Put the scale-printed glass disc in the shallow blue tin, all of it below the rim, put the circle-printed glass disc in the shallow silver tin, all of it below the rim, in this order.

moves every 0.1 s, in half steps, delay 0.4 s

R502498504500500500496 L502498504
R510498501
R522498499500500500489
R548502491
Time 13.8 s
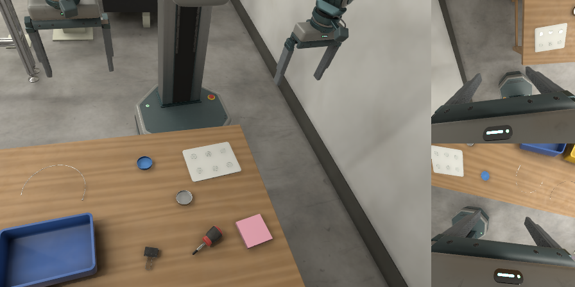C551 R434629399500600500405500468128e374575459 L579637425500600500405500467128e630580492

R577508483500500500487
R605520475
R622530472500500500486
R628540470e596490432
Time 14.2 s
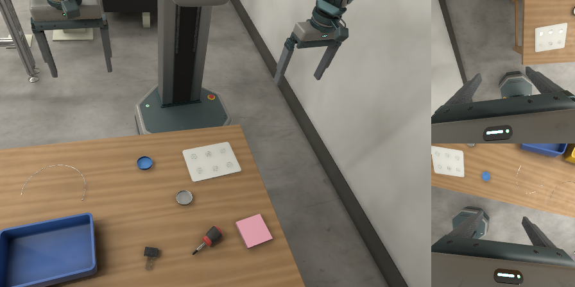C551 R435629399500600500405500468112e375575458 L579637425500600500405500467128e630580493

R630546470498500500487e602494433
R628552470e604498437
R626556472498500500487
R626562472
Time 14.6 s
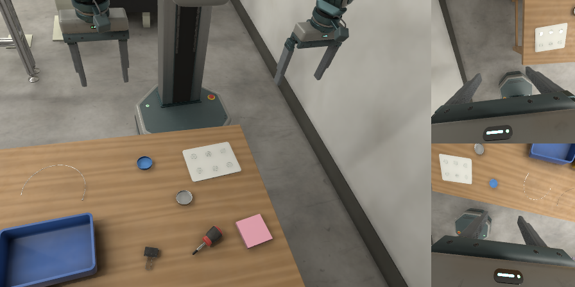C551 R451632395500600501405500468085e384573451 L579637425500600500405500467128e630580493

R624564472498500498487 L500498502
R622570472
R619572472498500498497
R617576473
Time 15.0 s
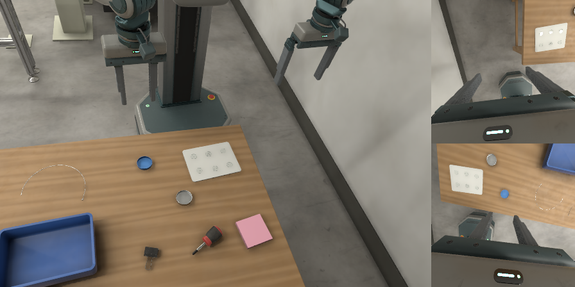C551 R471641390499600501405499468059e400573441 L579637425500600500405500467128e630580492

R617578473
R613580475e622546468
R611584475
R605588475
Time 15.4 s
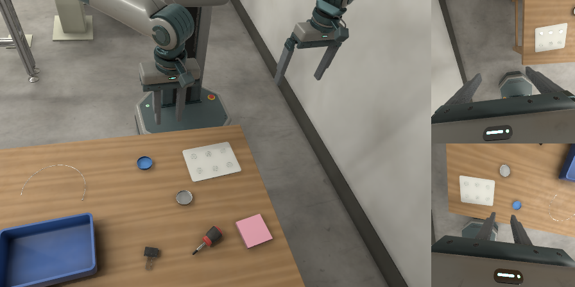C551 R490652385500600501405500468044e417577433 L579637425500600500405500467128e630580492

R603594475
R593594478
R581592481
R559578486
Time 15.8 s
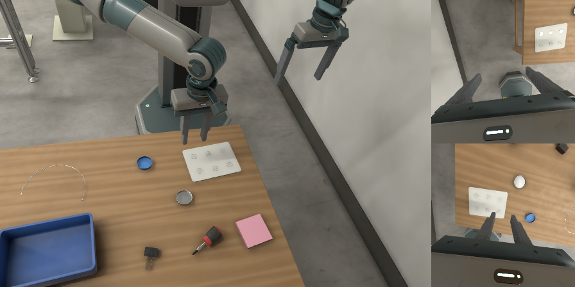C551 R508665381500600501405500468044e436584428 L579637425500600500405500467128e630580492

R540558491
R522536497
R510518499
R502508500
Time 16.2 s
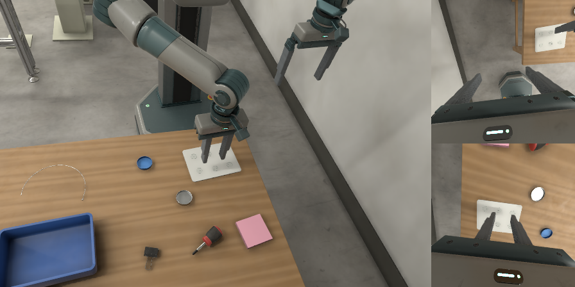C551 R523681378500600501405500468044e454594426 L579637425500600500405500467128e630580492

R500502500
hold
hold
R500498502
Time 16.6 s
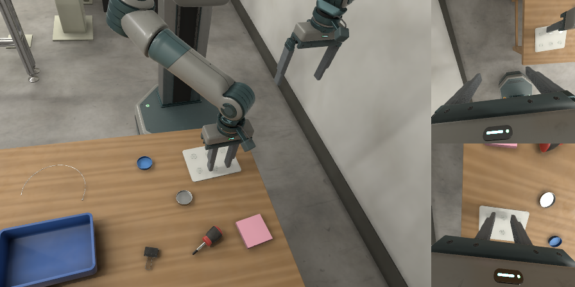C551 R527687377500600500405500468044e460600427 L579637425500600500405500467128e630580492

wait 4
R498496504
hold
hold
R498496504
hold
hold
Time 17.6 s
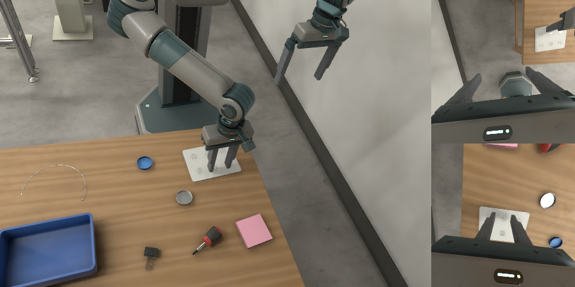C551 R527687376500600500405500468044e461600427 L579637425500600500405500467128e630580492

hold
R498498502500500500496
R496502502
R496508502500500500496
R494512502
R494512502500500500496
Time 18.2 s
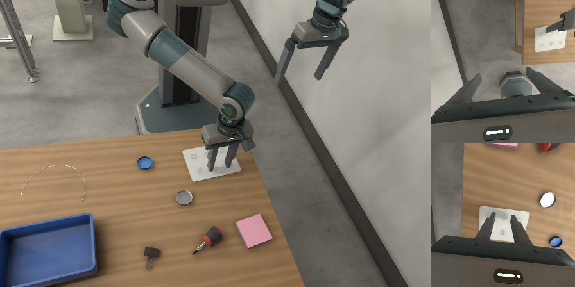C551 R527687377500600500405500468044e460600427 L579637425500600500405500467128e630580492

R494512504
R494512504
R496512504
R496512502
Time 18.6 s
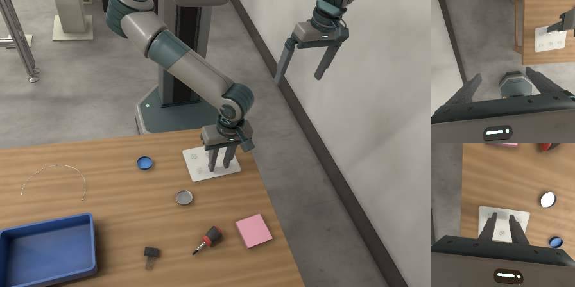C551 R527688377500600500405500468036e460600427 L579637425500600500405500467128e630580492

R498510502
R498508502
R500506502
R500504502
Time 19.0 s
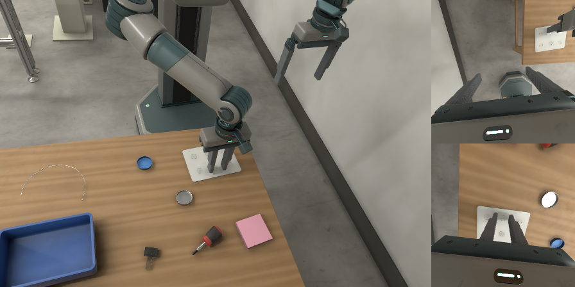C551 R526690377500600500405500468032e460602427 L579637425500600500405500467128e630580492

R500504504
R500504504
R498504504
R498506502
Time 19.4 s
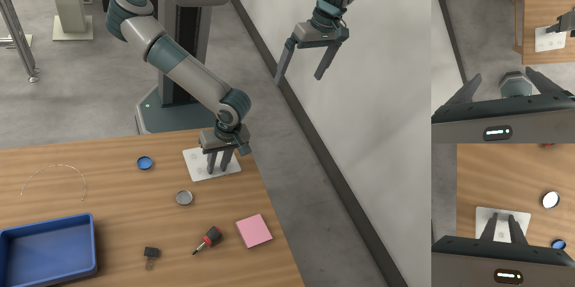C551 R526692377500600500405500468032e460603427 L579637425500600500405500467128e630580492

R498498502
hold
hold
hold
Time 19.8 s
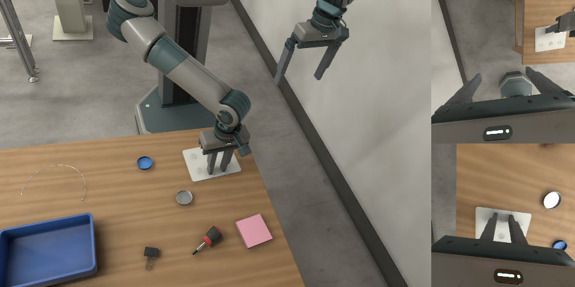C551 R526693377500600500405500468032e460603427 L579637425500600500405500467128e630580492

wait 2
R498498502500500500497
hold
R498498502500500500497
hold
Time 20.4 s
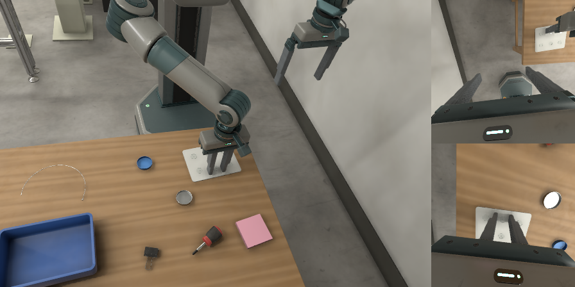C551 R526693377500600500405500468032e460603427 L579637425500600500405500467128e630580492

R500498502500500500497
hold
R500498502500500500497
hold
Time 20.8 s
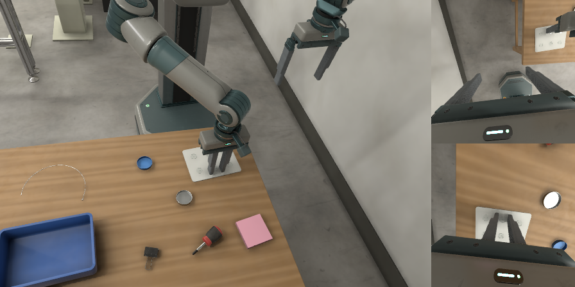C551 R526693377500600500405500468026e460603427 L579637425500600500405500467128e630580492

R498498504500500500497
hold
hold
hold
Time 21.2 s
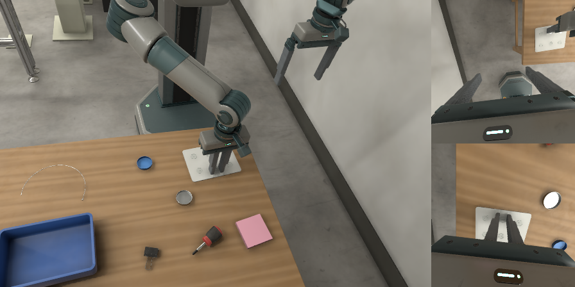C551 R526693377500600500405500468020e460603427 L579637425500600500405500467128e630580492

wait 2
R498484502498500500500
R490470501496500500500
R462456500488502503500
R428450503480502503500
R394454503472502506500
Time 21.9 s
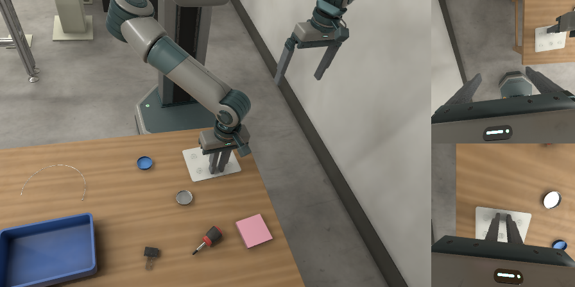C551 R526693377500600500405500468018e460603427 L579637425500600500405500467128e630580492

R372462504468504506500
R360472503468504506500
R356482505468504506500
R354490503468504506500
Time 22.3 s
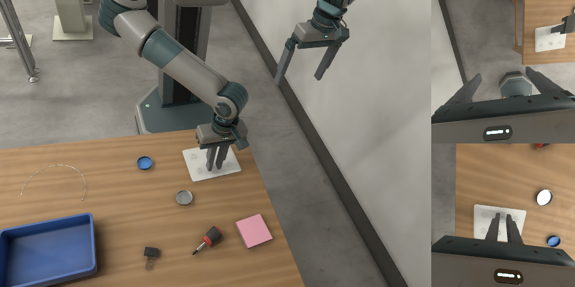C551 R522688377499600495405497468018e453598426 L580637425500600500405500467128e630580492

R358498505466504506500e378484532
R366506504468504506500
R382514505472502506500
R412516504480502505500
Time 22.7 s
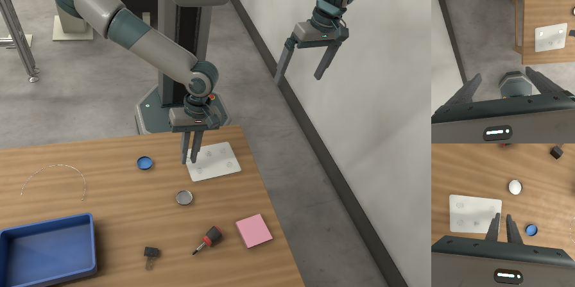C551 R501683377496597477405489471018e431590428 L579637425500600500405500467128e630580492

R442516504486502505500
R470512502
R484508503
hold
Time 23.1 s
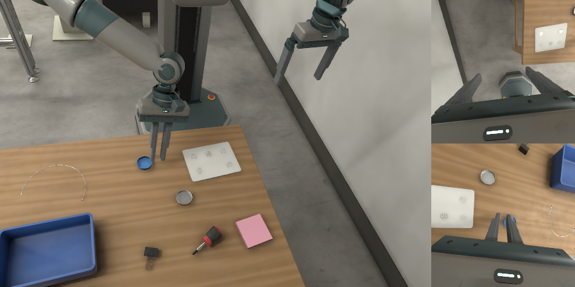C551 R479684377492592461405482476018e411589433 L579637425500600500405500467128e630580492

hold
hold
R500498502
hold
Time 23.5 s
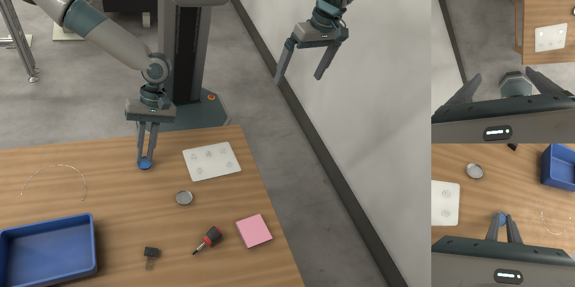C551 R472686377490589455405479478018e406590435 L579637425500600500405500467128e630580492

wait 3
R502498502
hold
hold
R500504504
R498510504
R498516504
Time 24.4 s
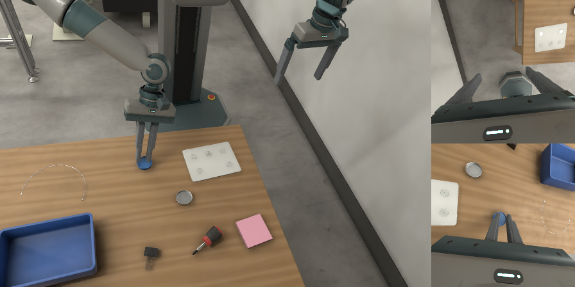C551 R471687377490589455405478478018e406591435 L579637425500600500405500467128e630580492

R498518502
R500516502
R500510502498500500504
R500504502
hold
